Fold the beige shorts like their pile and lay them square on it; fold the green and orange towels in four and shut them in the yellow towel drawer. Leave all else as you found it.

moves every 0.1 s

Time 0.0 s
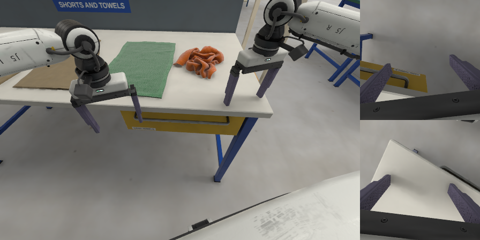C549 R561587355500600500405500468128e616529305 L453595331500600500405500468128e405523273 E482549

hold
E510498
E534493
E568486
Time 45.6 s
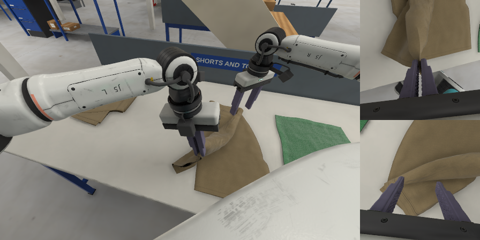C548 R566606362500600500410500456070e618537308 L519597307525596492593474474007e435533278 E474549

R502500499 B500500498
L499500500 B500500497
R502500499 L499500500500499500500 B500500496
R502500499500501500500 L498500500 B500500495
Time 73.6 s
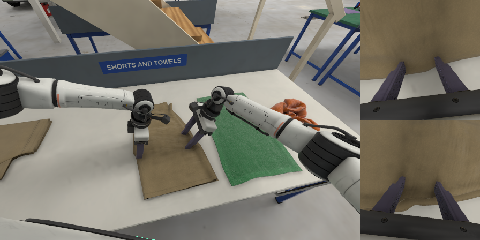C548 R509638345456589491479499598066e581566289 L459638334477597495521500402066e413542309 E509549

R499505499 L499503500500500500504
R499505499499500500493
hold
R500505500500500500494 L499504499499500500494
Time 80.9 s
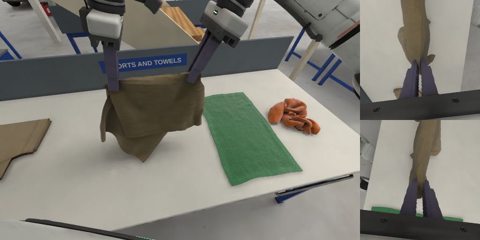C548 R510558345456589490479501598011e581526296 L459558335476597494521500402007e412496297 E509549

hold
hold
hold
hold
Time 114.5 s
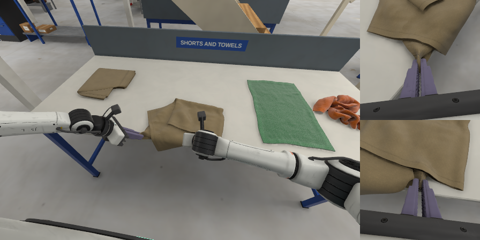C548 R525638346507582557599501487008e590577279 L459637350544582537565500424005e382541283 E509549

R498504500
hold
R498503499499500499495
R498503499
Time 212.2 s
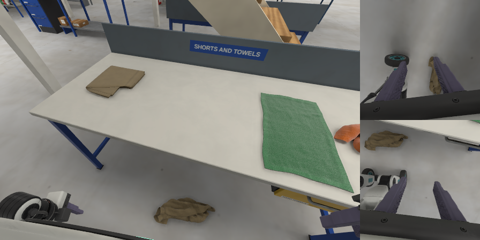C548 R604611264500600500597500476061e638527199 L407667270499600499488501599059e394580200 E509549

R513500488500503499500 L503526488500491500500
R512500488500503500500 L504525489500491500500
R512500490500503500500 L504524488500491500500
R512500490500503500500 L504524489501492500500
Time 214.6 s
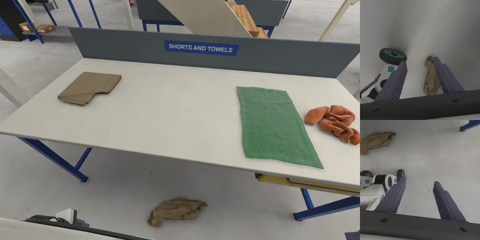C548 R613611256500600501595500468061e632520187 L409687261499600499464501593059e407587194 E509549

R499500501
B500500499
B500500496
B500500494
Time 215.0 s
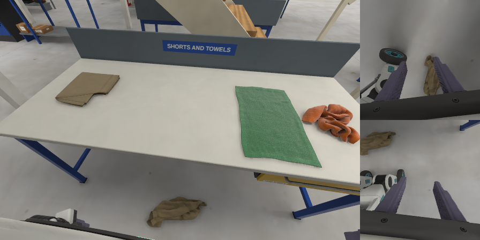C548 R613611256500600500595500468061e632520187 L409687261499600499464501593059e407587194 E509549

B500500493
B500500491
B500500489
B500500488
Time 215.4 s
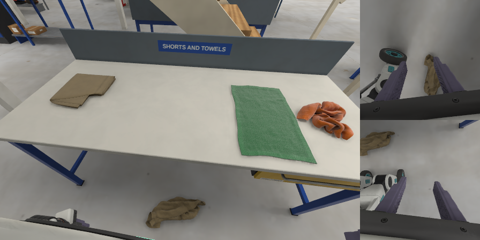C548 R613611256500600500595500468061e632520187 L409687261499600499464501593059e407587194 E509549

B500500487
B500500485
B500500484
B500500484
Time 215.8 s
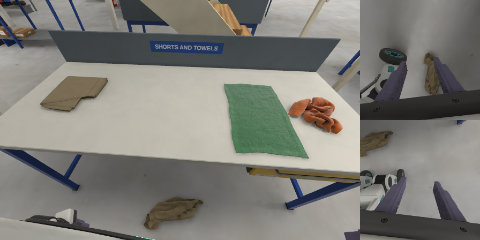C548 R613611256500600500595500468061e632520187 L409687261499600499464501593059e407587194 E509549

B500500484
B500500483
B500500483
B500500483
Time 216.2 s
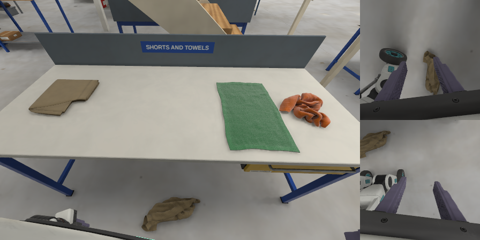C548 R613611256500600501595500468061e632520187 L409687261499600499464501593059e407587194 E509549

B500500482
B500500482
B500500483
B500500484
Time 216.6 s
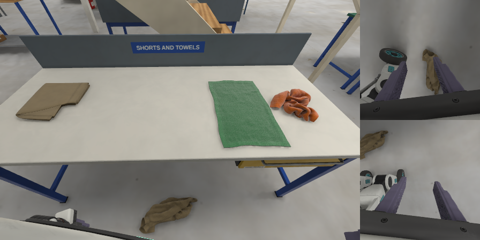C548 R613611256500600501595500468061e632520187 L409687261499600499464501593059e407587194 E509549

B500500485
B500500485
B500500486
B500500487
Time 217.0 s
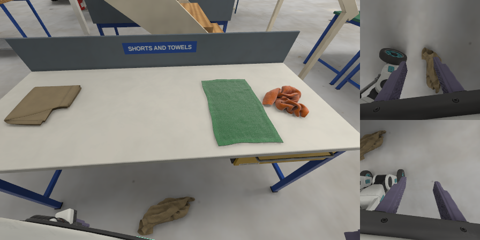C548 R613611256500600501595500468061e632520187 L409687261499600499464501593059e407587194 E509549

B500500489
B500500490
B500500491
B500500493
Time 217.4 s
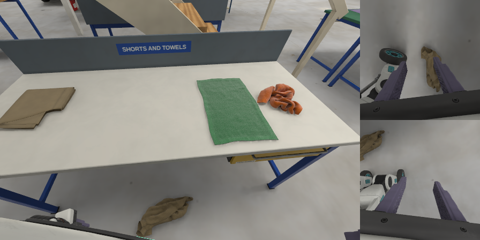C548 R613611256500600501595500468061e632520187 L409687261499600499464501593059e407587194 E509549

B500500495
B500500496
hold
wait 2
B500500499
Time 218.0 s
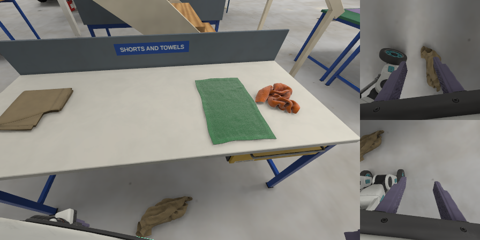C548 R613611256500600500595500468061e632520186 L409687261499600499464501593059e407587195 E509549

B500500498
B500500497
B500500497
B500500497
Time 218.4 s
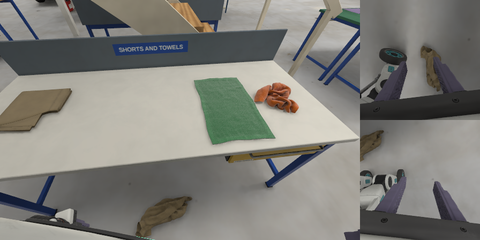C548 R613611256500600500595500468061e632520186 L409687261499600499464501593059e407587195 E509549

B500500496
B500500495
B500500495
B500500494
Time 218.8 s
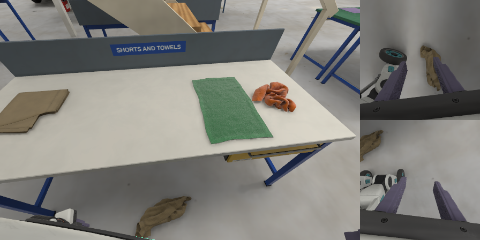C548 R613611256500600500595500468061e632520186 L409687261499600499464501593059e407587195 E509549

B500500494
B500500493
B500500493
B500500493
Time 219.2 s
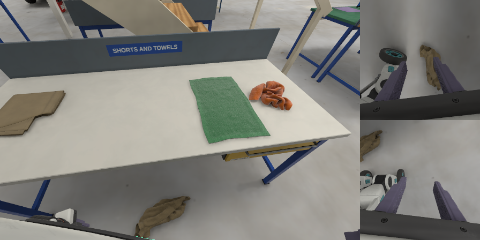C548 R613611256500600500595500468061e632520186 L409687261499600499464501593059e407587195 E509549

B500500492
B500500492
B500500492
B500500492
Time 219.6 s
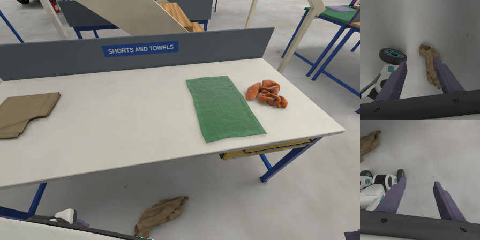C548 R613611256500600500595500468061e632520186 L409687261499600499464501593059e407587195 E509549

B500500491
B500500491
B500500491
B500500491
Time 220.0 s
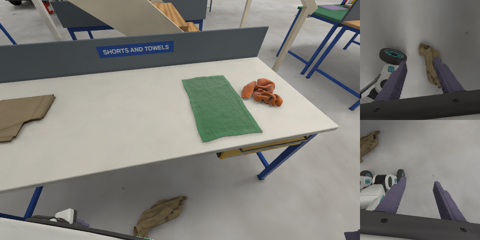C548 R613611256500600500595500468061e632520186 L409687261499600499464501593059e407587195 E509549

B500500491
B500500491
B500500491
B500500492
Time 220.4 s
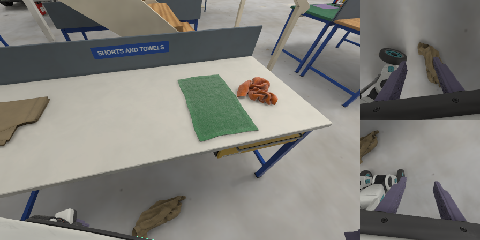C548 R613611256500600500595500468061e632520186 L409687261499600499464501593059e407587195 E509549

B500500492
B500500492
B500500492
B500500492
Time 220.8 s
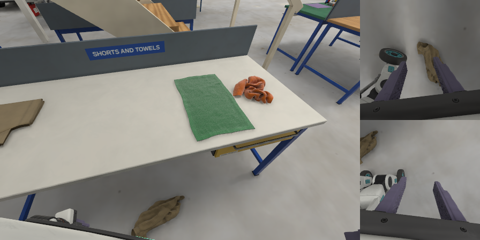C548 R613611256500600500595500468061e632520186 L409687261499600499464501593059e407587195 E509549

B500500492
B500500493
B500500494
B500500494
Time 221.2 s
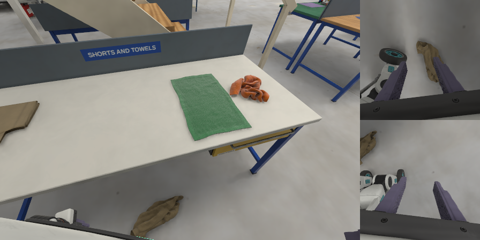C548 R613611256500600500595500468061e632520186 L409687261499600499464501593059e407587195 E509549

B500500494
B500500495
B500500496
B500500496
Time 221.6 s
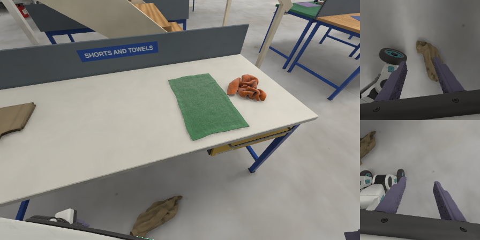C548 R613611256500600500595500468061e632520186 L409687261499600499464501593059e407587195 E509549

B500500496
B500500497
B500500498
B500500498
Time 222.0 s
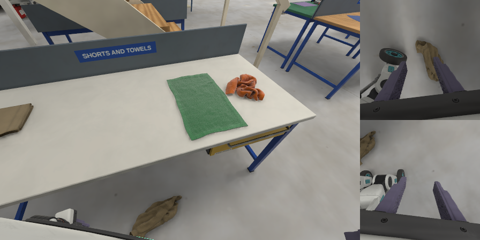C548 R613611256500600500595500468061e632520186 L409687261499600499464501593059e407587195 E509549

hold
hold
hold
R500501500 L500501500
R500503500 L500503500
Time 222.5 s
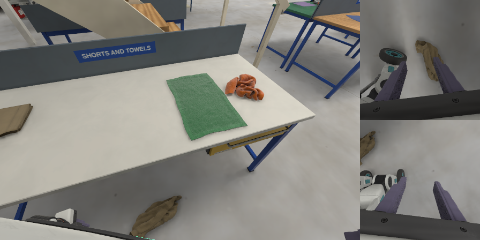C548 R613611256500600500595500468061e632520187 L409688261499600499464501593059e407587195 E509549

R500506500e500506500 L500506500e500506500
R500509500e499511499 L500509500e499511499
R500512500e499515499 L500512500e499514499
R500515500e500516499 L500515500e500516500
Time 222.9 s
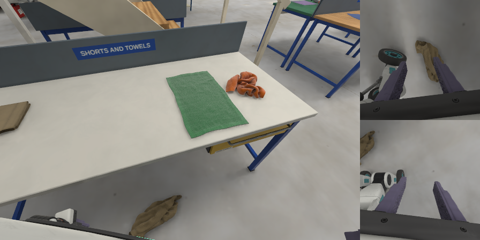C548 R613611256500600500595500468061e632519187 L409687261499600499464501593059e407586195 E509549

R500519500e500519500 L500519500e500518500
R500522500e500521500 L500522500e501521501
R500524500e501521501 L500524500e501522501
R500525500e501520502 L500525500e501522501
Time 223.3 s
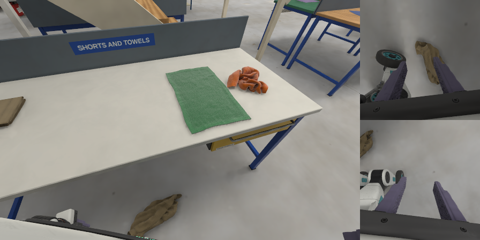C548 R613612256500600500595500468061e632519187 L409689261499600499464501593059e407586195 E509549

R500523500e500520501 L500523500e501521501
R500520500e500520500 L500519500e500520500
R500520500e500520500 L500520500e500520500
R500519500e500520499 L500520500e500520500
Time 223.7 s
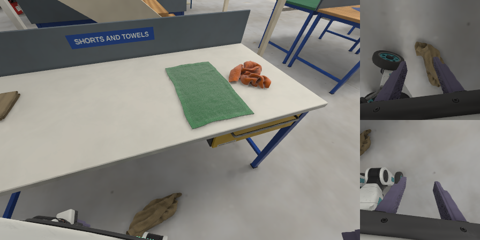C548 R613613256500600500595500468061e632519187 L409689261499600499464501593059e407586195 E509549

R500519500e500520500 L500520501e500520500
R500520500e500520500 L500520500e500520500
R500520500e500520500 L500519500e500520500
R500519500e500520500 L500518500e500520499
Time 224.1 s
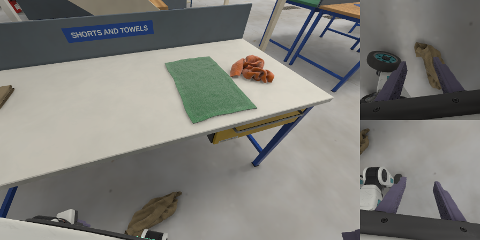C548 R613613256500600500595500468061e632519187 L409689261499600499464501593059e407586195 E509549

R500520500e500520500 L500520500e500521500
R500522500e500521500 L500523500e500521500
R500521500e500521500 L500522500e500521500
R500520500e500521500 L500519500e500520500
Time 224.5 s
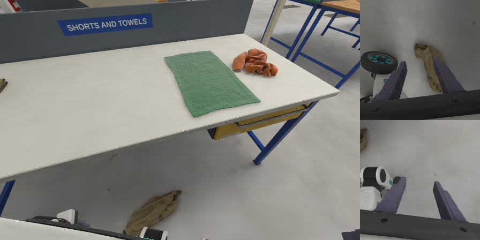C548 R613613256500600500595500468061e632519187 L409689261499600499464501593059e407586195 E509549

R500520500e500520500 L500519500e500519500
R500520500e500519500 L500519500e500519500
R500519500e500519500 L500520500e500520500
R500519500e500520499 L500519500e500520500
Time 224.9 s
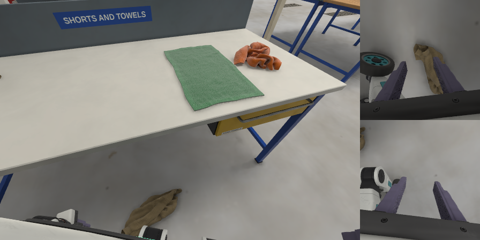C548 R613613256500600500595500468061e632519187 L409689261499600499464501593059e407586195 E509549

R500519500e500520500 L500519500e500520500
R500520500e500520500 L500519500e500520500
R500520500e500520500 L500520500e499520500
R500521500e500520500 L500521500e500521500
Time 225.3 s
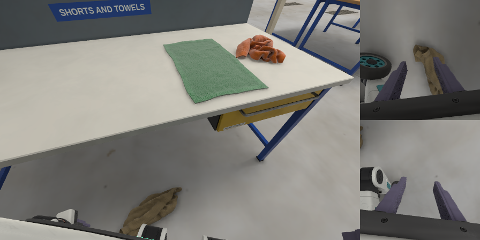C548 R613612256500600500595500468061e632519187 L409689261499600499464501593059e407586195 E509549

R500522500e500521500 L500522500e500521500
R500520500e500521499 L500521500e500521500
R500520500e500521500 L500520500e500521500
R500521500e500521500 L500521500e500521500
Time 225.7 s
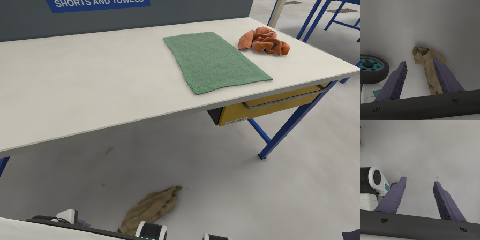C548 R613612256500600500595500468061e632519187 L409689261499600499464501593059e407586195 E509549

R500521500e500521500 L500521500e500521500
R500521500e500521500 L500521500e500521500
R500520500e500521499 L500520500e500520500
R500519500e500520499 L500519500e500520500
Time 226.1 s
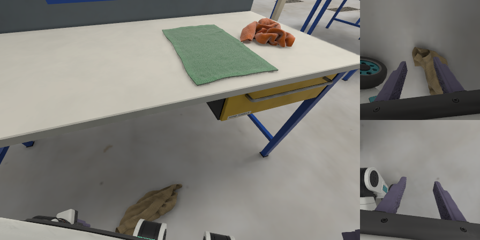C548 R613612256500600501595500468061e632519187 L409689261499600499464501593059e407586195 E509549

R500519500e500520500 L500519500e500520500
R500520500e500520500 L500520500e500520500
R500521500e500520500 L500521500e500520500
R500520500e500520500 L500520500e500520500
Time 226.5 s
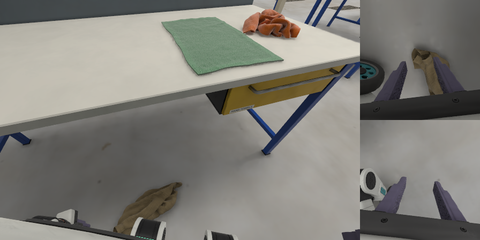C548 R613613256500600500595500468061e632519187 L409689261499600499464501593059e407586195 E509549

R500520500e500520500 L500519500e500520500
R500519500e500520500 L500519500e500520500
R500518500e499520499 L500518500e499519500
R500515500e499519498 L500515500e498518499
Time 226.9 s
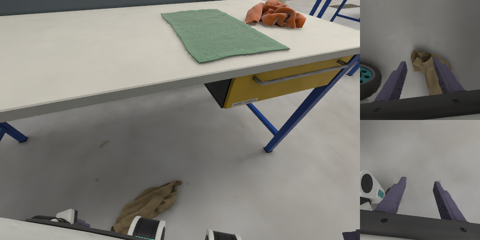C548 R613612256500600500595500468061e632519187 L409688261499600499464501593059e407586195 E509549

R500511500e499515498 L500512500e499514499
R500508500e500510499 L500508500e500509500
R500505500e500505500 L500505500e500505500
hold
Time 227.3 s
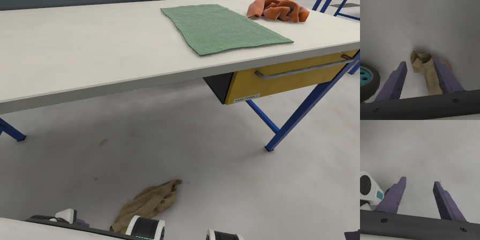C548 R613611256500600500595500468061e632520186 L409687261499600499464501593059e407586195 E509549

hold
hold
hold
L506508504500496500500
L512516507500493500496
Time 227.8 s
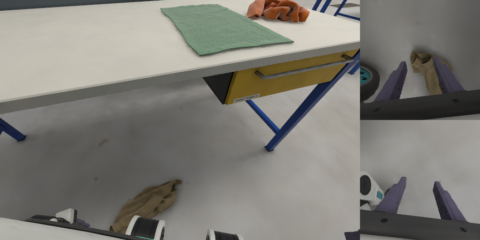C548 R613611256500600500595500468061e632520186 L410688262499600499462501593059e408588195 E509549

L516521508500490500500
L517524509501489500492
L518529510501487500500
L517533510500486500496
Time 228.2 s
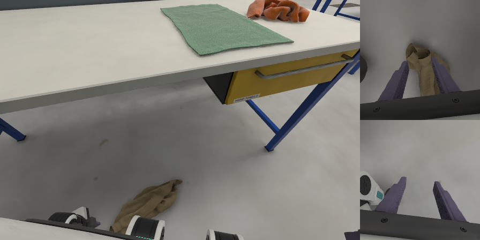C548 R613611256500600500595500468061e632520186 L417699266500600500447500585051e417596200 E509549

L516536509500485500500e517517520
L514538508501485500500e504512523
L509538506501489500500e499510523
L505536504500494500500e501510523
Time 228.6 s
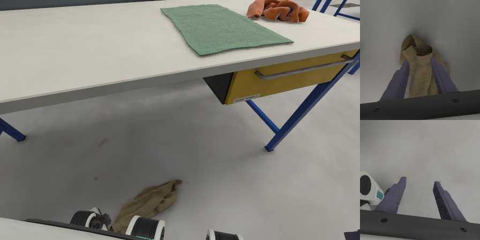C548 R613611256500600500595500468061e632520186 L423716269500600500431500572047e422603210 E509549

L503533502500497500500e505509522
L502530502
L502527501
L501522501
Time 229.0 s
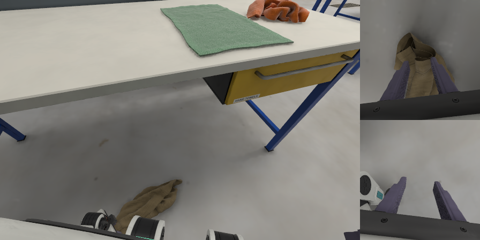C548 R613611256500600500595500468061e632520186 L424729270500600500429500571047e424607219 E509549

L501513500
hold
L500500500500500500497
L499500500500500500509
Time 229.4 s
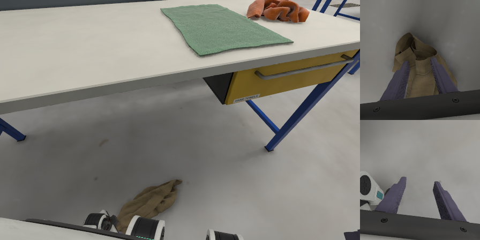C548 R613611256500600500595500468061e632520186 L425733270500600500429500571047e426608222 E509549

hold
hold
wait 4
L500500499
hold
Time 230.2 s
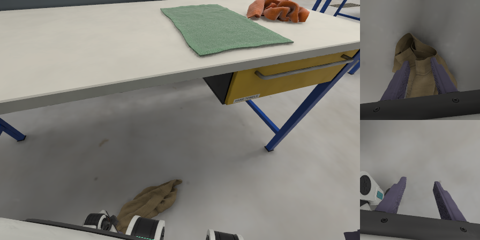C548 R613611256500600500595500468061e632520187 L424733270500600500429500571046e425608222 E509549

hold
L501501500
hold
hold
L499501501500500500492
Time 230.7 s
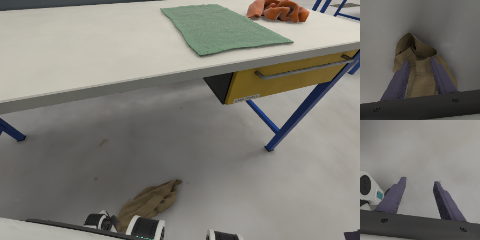C548 R613611256500600500595500468061e632520187 L425733270500600500429500571046e426608222 E509549

L498502501500500500490
L498502502500500500490
L498501502
L498501501500500500490
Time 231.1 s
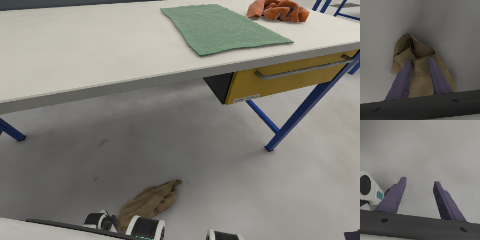C548 R613611256500600500595500468061e632520187 L424733271500600500429500571036e425608223 E509549

L499502501500500500490
L499502501500500500490
L499501501500500500490
L499501501500500500490
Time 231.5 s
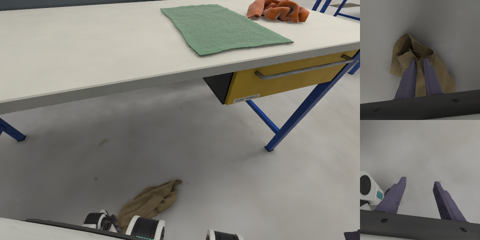C548 R613611256500600500595500468061e632520187 L423734271500600500429500571016e425608224 E509549

hold
hold
L500500500500500500497
L500501500500500500497
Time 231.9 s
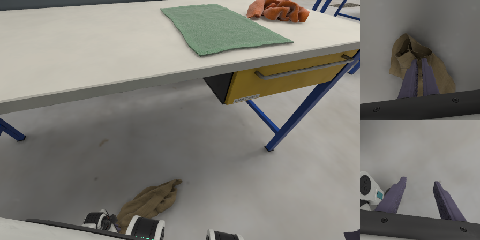C548 R613611256500600500595500468061e632520187 L423734272500600500429500571010e425608224 E509549

L500501500500500500495
L500500500500500500495
L500500500
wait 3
R500499500
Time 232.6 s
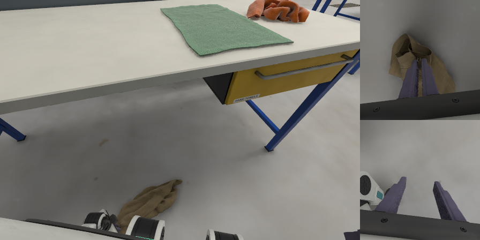C548 R613611256500600500595500468061e632520187 L423734271500600500429500571008e425608225 E509549

R500497500 L500497500
R500493500e500494500 L500493500e499493500
R500490500e500489501 L499490500e500489502
R500487500e500485501 L500488501e500486502
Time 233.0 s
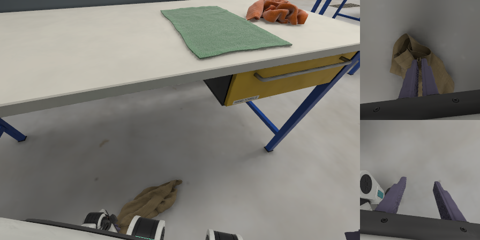C548 R613611256500600500595500468061e632520186 L423734272500600500429500571008e425608224 E509549

R500485500e500484501 L501485500e500484501
R500481500e500481500 L500481500e500481500
R500478500e500480500 L500478499e500479498
R500475500e499479499 L500475500e499478496
